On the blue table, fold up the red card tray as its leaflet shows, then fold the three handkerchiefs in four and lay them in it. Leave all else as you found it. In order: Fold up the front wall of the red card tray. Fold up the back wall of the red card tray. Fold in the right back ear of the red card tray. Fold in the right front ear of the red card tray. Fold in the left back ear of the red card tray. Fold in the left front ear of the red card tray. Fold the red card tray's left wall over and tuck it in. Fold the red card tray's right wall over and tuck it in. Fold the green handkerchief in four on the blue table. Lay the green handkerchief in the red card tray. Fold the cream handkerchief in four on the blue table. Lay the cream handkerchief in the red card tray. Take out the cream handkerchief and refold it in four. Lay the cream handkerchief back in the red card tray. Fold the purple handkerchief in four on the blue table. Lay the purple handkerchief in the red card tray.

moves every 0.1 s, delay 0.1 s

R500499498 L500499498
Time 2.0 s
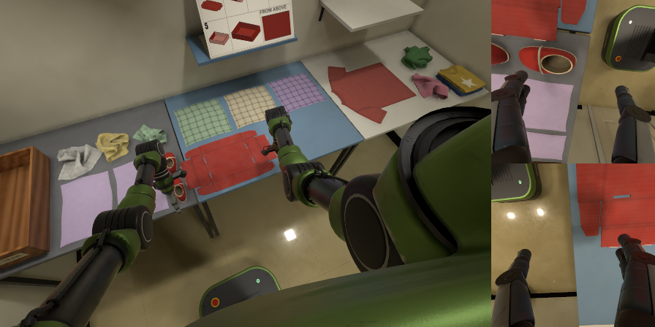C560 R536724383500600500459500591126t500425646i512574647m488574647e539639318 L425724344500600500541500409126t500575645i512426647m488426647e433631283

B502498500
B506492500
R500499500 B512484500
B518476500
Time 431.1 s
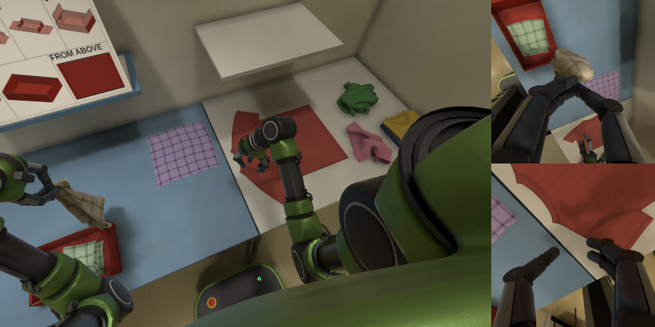C560 R505680354500600500598500481040t500471645i512528646m488528646e544655272 L388625309490597522498478597000t500505645i512499647m488497647e422649247

L540502521499509501500
L541502519499509501500
L543503518498509501500
L543503518498508501500
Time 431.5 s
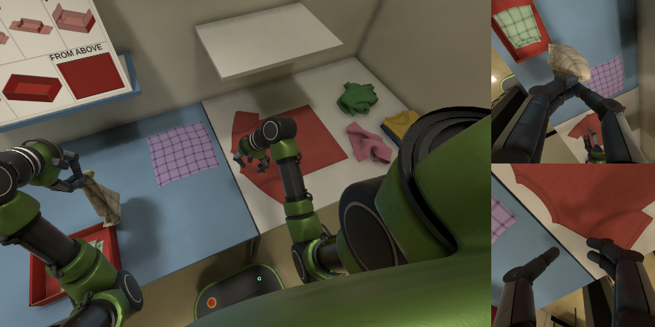C560 R505680354500600500598500481040t500471645i512528646m488528646e544655273 L402625316490597521509480598000t500505645i512499647m488497647e428649250

L543503518498508501500
L542503517499508501500
R500499499 L542502516499509501500
L542503514499509501500
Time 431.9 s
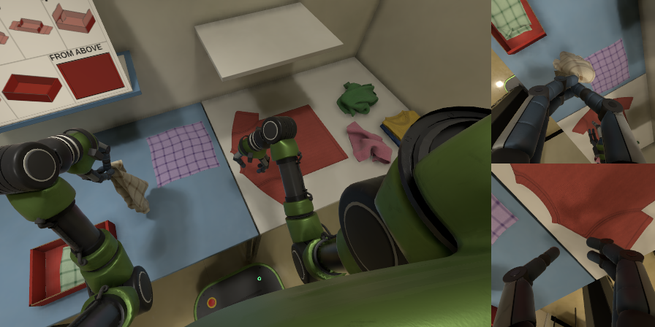C560 R505680354500600500598500481040t500471645i512528646m488528646e544655272 L416627323491598520519482597000t500505645i512499647m488497647e433649253

L543503511499509501500
L545503507499509501500
L545503503499509501500
L546503500499508501500
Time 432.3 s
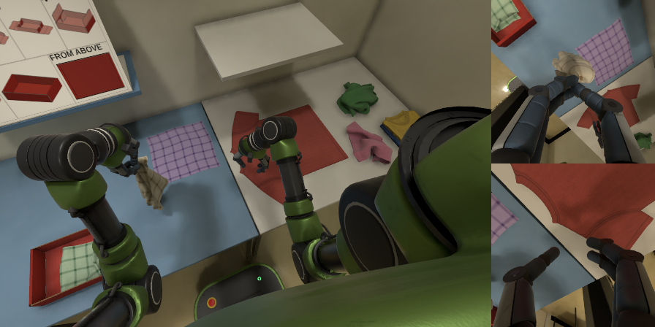C560 R505680354500600500598500481040t500471645i512528646m488528646e544655272 L430628326491598519528484595000t500505645i512499647m488497647e438649254

L546503499498508500500
L546503499498508500500
L546503499498509501500
L545503499499509501500
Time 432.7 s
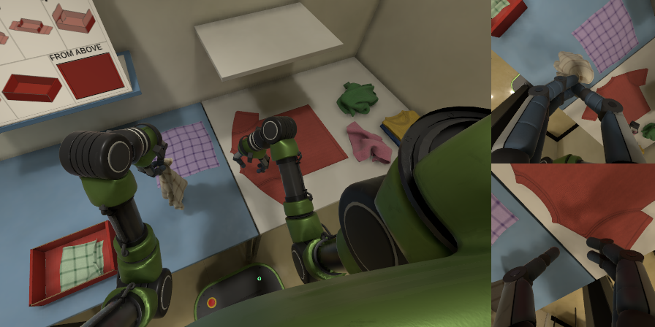C560 R505680354500600500598500481040t500471645i512528646m488528646e544655272 L446629326492598517537487592000t500505645i512499647m488497647e443649254

L546504498499509501500
L545504498499509500500
L543506497499509500500
L538509495498508500500
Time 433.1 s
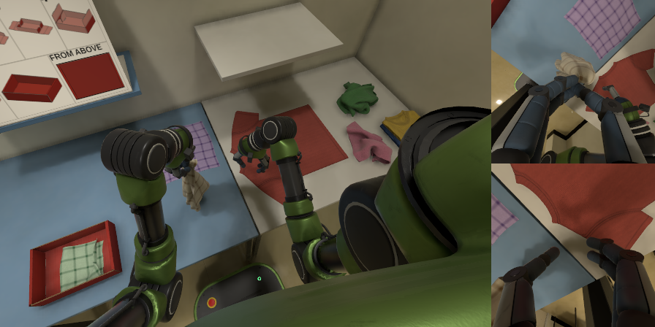C560 R505680354500600500598500481040t500471645i512528646m488528646e544655272 L464631326492598517549489587000t500505645i512499647m488497647e450649253

L526517491
L514524488497501499500
L498529486497498498500
L486531486497496497500
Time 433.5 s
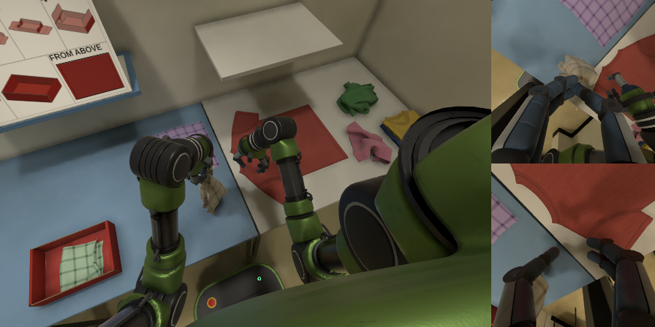C560 R505680354500600500598500481040t500471645i512528646m488528646e543655272 L470639323493599514551492585000t500505645i512499647m488497647e451651247

L475531487497494497500
L469530489497492497500
L467529490497492498500
L466529491498492498500
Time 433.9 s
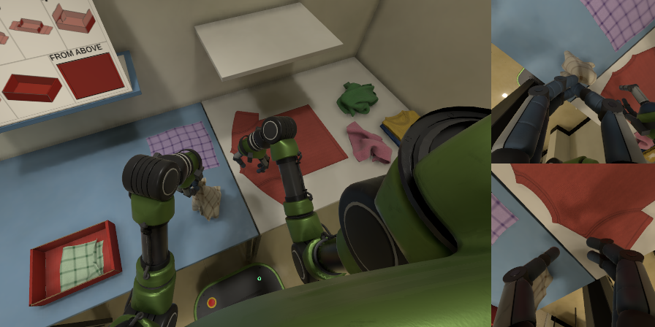C560 R505680354500600500598500481040t500471645i512528646m488528646e544655273 L462648320496599510545493589000t500505645i512499647m488497647e447653238

L466529491498492498500
L466529491498492498500
L466529491498491499500
L466530492498491499500
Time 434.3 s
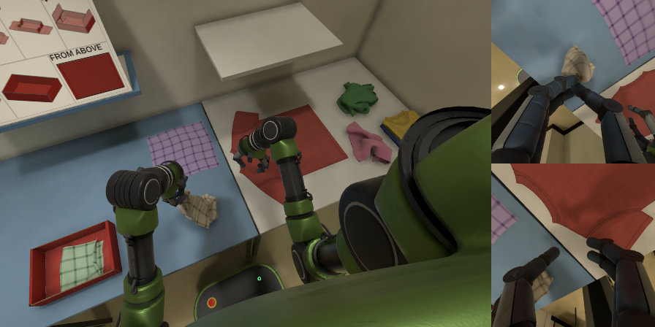C560 R505680354500600500598500481040t500471645i512528646m488528646e544655273 L449660316498600506534495594000t500505645i512499647m488497647e444655226

L465529493498491499500
L465529493498491499500
L466529493498491499500
L466530493497491499500
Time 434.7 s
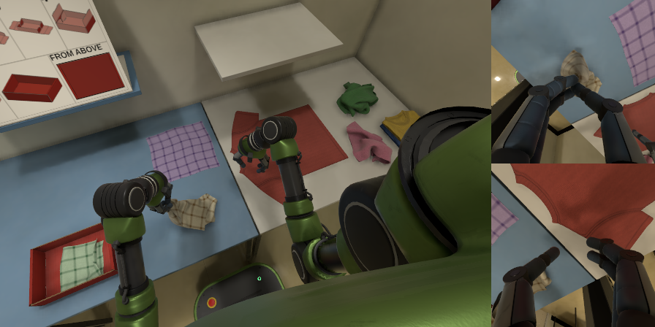C560 R505680354500600500598500481040t500471645i512528646m488528646e544655273 L437671314499600503524497597000t500505645i512499647m488497647e445655219

L466529493498491499500
L465528493498491500500
L465528493499492500500
L465528494499493500500
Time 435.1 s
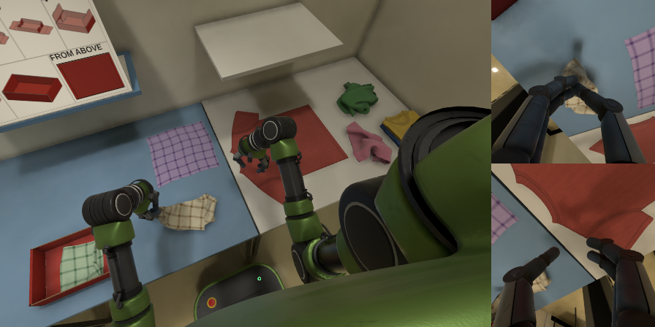C560 R505680354500600500598500481040t500471645i512528646m488528646e544655273 L424681312500600500513499599000t500505645i512499647m488497647e446655217

L464527494500494500500
L464526494500494501500
L467524494500494501500
L471522494500494501500
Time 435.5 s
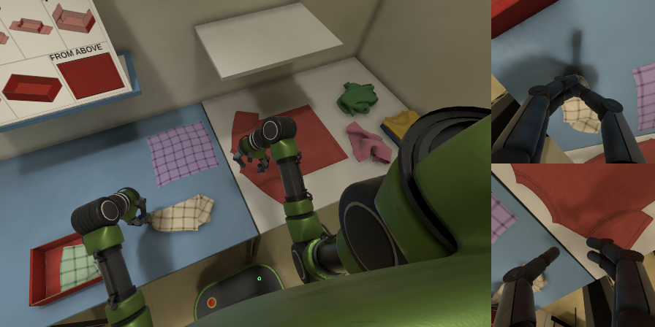C560 R505680354500600500598500481040t500471645i512528646m488528646e544655273 L412690310501600500506500600000t500505645i512499647m488497647e447655217

L477517495
L484512497500497501500
L491506498
hold
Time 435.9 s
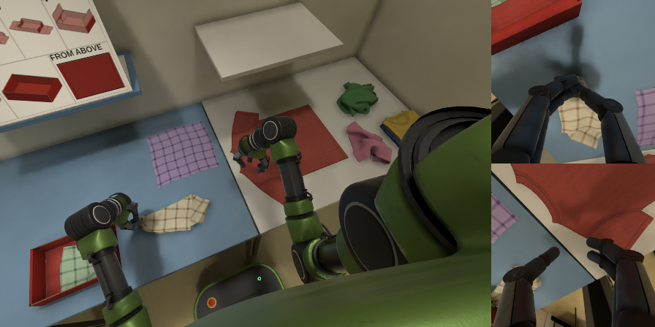C560 R505680354500600500598500481040t500471645i512528646m488528646e544655273 L406695309500600500502500600000t500505645i512499647m488497647e447655218

hold
hold
R496500496t500503500i500496500m500497500
R491501493500499500500t500504500i500495500m500491500
R484502487500498500500t500504500
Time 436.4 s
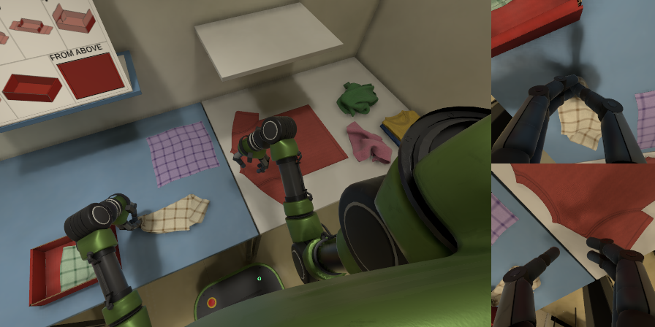C560 R504680353500600500598500482037t500472645i512526646m488527646e544655272 L405696309500600500502500600000t500505645i512499647m488497647e447655218

R478503482500497500500t500504500i500495500m500496500
R472504478500497500500t500504500i500495500m500497500
R467504475500497500500t500504500
R465505473500497500500t500501500i500499500m500499500
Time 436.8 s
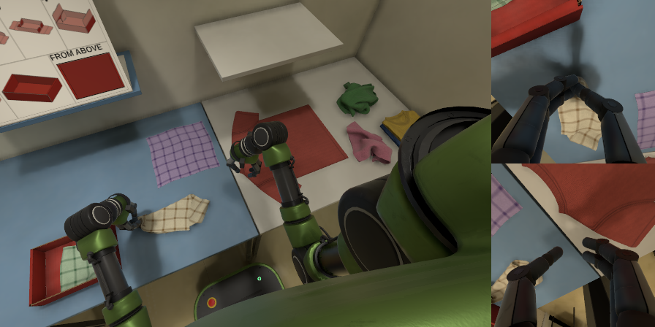C560 R496682347500600500599500485026t500477645i512520646m488520646e545655269 L405696309500600500502500600000t500505645i512499647m488497647e447655218

R464505473500496501500t500506499i500496499m500495499
R464505472500496501500t500501500i500499500m500499500
R464505472500496501500t500506498i500495499m500496499
R464505472500496501500t500499501i500501501m500502501
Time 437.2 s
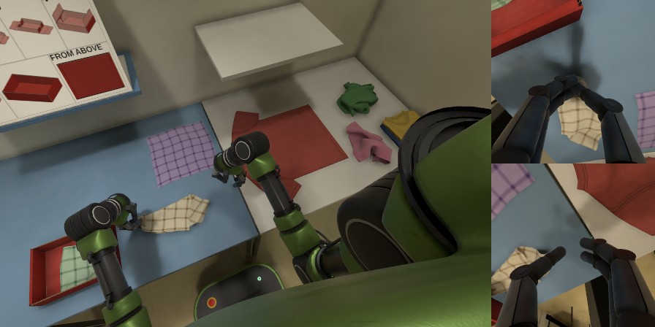C560 R485683339500600500599500489020t500481645i512518646m488518646e545655268 L405696309500600500502500600000t500505645i512499647m488497647e447655218

R464505473500496501500
R464505473500496500500m500502501
R464505473500496500500
R464505472
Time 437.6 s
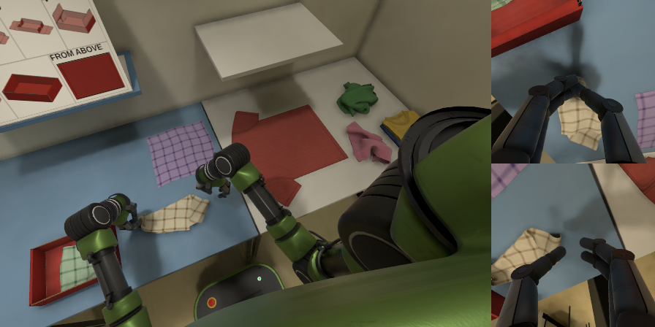C560 R472685330500600500600500493021t500480645i512518647m488519647e545655268 L405696309500600500502500600000t500505645i512499647m488497647e447655218

R464505472499497501500
R465507473499496501500
R466509474500496501500
R467515475500496501500
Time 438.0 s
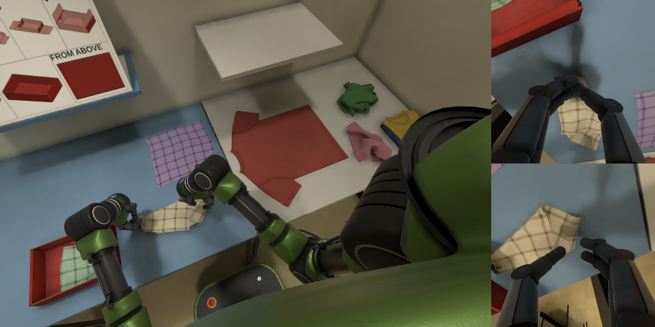C560 R459687321501600500600499498021t500480646i512519647m488519647e543655270 L405696309500600500502500600000t500505645i512499647m488497647e447655218

R468519477500496501500
R472520480500496501500
R477520483500497500500
R484517488
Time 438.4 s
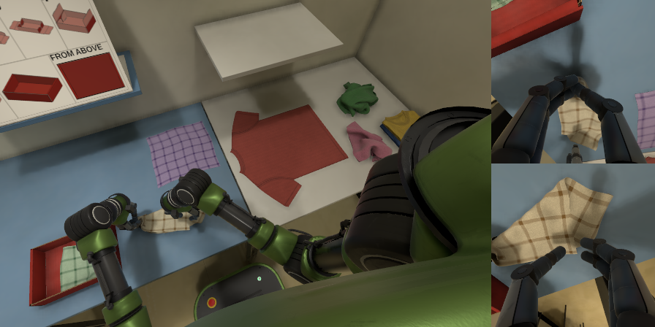C560 R447694312500600500600499503021t500480646i512519647m488519647e538654272 L405696309500600500502500600000t500505645i512499647m488497647e447655218

R491514493500499501500
R497509497
R500504498
hold
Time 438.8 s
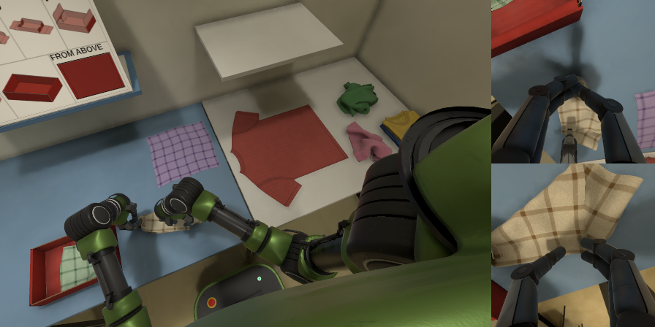C560 R443699310500600500600500504021t500480646i512519647m488519647e537654272 L405696309500600500502500600000t500505645i512499647m488497647e448655218

hold
hold
R500503499
R499506499
R499509499
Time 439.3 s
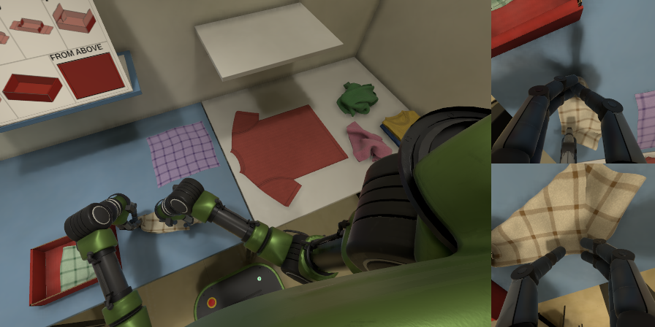C560 R443700309500600500600500504021t500480646i512519647m488519647e538654272 L405696309500600500502500600000t500505645i512499647m488497647e447655218

R498509499
R498509499
R499509499
R500506499
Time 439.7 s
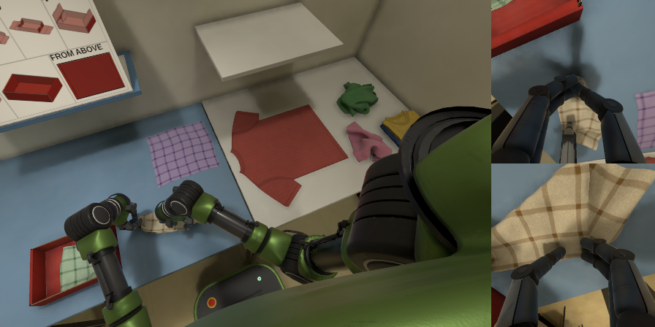C560 R442703309500600500600500504021t500480646i512519647m488519647e537654272 L405696309500600500502500600000t500505645i512499647m488497647e447655218

hold
hold
hold
Rt500501500i500498500m500499500
